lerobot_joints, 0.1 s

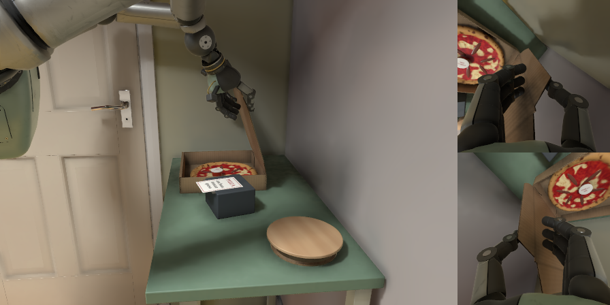R joints 119 7 -110 94 -61 -9 47, 641 63 270, 58 15 -80, -57 78 -27, 32, tips 0 -28 145, 23 22 146, 0 22 146, -23 22 146. L joints 121 41 -126 77 -53 11 -33, 749 336 269, 50 -7 -86, 83 31 46, 29, tips 0 24 145, 23 -21 147, 0 -23 146, -23 -23 147. Torso joints 716. Base. Camera 201 -785 440, 41 86 -30, 90 -43 0
{"right_j1.pos": 118.6, "right_j2.pos": 7.2, "right_j3.pos": -109.5, "right_j4.pos": 94.5, "right_j5.pos": -61.2, "right_j6.pos": -8.8, "right_j7.pos": 47.3, "right_grip.pos": 25, "right_thumb_x.pos": 0.0, "right_thumb_y.pos": -27.6, "right_thumb_z.pos": 145.2, "right_index_x.pos": 23.0, "right_index_y.pos": 22.2, "right_index_z.pos": 146.4, "right_middle_x.pos": 0.0, "right_middle_y.pos": 22.2, "right_middle_z.pos": 146.4, "right_ring_x.pos": -23.0, "right_ring_y.pos": 22.1, "right_ring_z.pos": 146.4, "left_j1.pos": 121.1, "left_j2.pos": 41.2, "left_j3.pos": -125.9, "left_j4.pos": 77.3, "left_j5.pos": -52.9, "left_j6.pos": 10.9, "left_j7.pos": -33.4, "left_grip.pos": 23, "left_thumb_x.pos": 0.0, "left_thumb_y.pos": 23.9, "left_thumb_z.pos": 144.9, "left_index_x.pos": 23.0, "left_index_y.pos": -21.1, "left_index_z.pos": 147.0, "left_middle_x.pos": 0.0, "left_middle_y.pos": -22.9, "left_middle_z.pos": 146.3, "left_ring_x.pos": -23.0, "left_ring_y.pos": -23.1, "left_ring_z.pos": 146.6, "t1.pos": 716.2, "forward.pos": 0.0, "left.pos": 0.0, "turn_left.pos": 0.0}

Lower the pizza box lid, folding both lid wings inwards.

{"right_j1.pos": 118.6, "right_j2.pos": 7.2, "right_j3.pos": -109.5, "right_j4.pos": 94.5, "right_j5.pos": -61.2, "right_j6.pos": -8.8, "right_j7.pos": 47.4, "right_grip.pos": 21, "right_thumb_x.pos": 0.0, "right_thumb_y.pos": -26.3, "right_thumb_z.pos": 145.0, "right_index_x.pos": 23.0, "right_index_y.pos": 17.9, "right_index_z.pos": 146.4, "right_middle_x.pos": 0.0, "right_middle_y.pos": 17.9, "right_middle_z.pos": 146.4, "right_ring_x.pos": -23.0, "right_ring_y.pos": 17.7, "right_ring_z.pos": 146.4, "left_j1.pos": 121.1, "left_j2.pos": 41.2, "left_j3.pos": -125.9, "left_j4.pos": 77.3, "left_j5.pos": -52.9, "left_j6.pos": 10.9, "left_j7.pos": -33.4, "left_grip.pos": 17, "left_thumb_x.pos": 0.0, "left_thumb_y.pos": 19.0, "left_thumb_z.pos": 144.9, "left_index_x.pos": 23.0, "left_index_y.pos": -15.2, "left_index_z.pos": 146.4, "left_middle_x.pos": 0.0, "left_middle_y.pos": -18.9, "left_middle_z.pos": 146.3, "left_ring_x.pos": -23.0, "left_ring_y.pos": -24.2, "left_ring_z.pos": 146.6, "t1.pos": 716.1, "forward.pos": 0.0, "left.pos": 0.1, "turn_left.pos": 0.0}
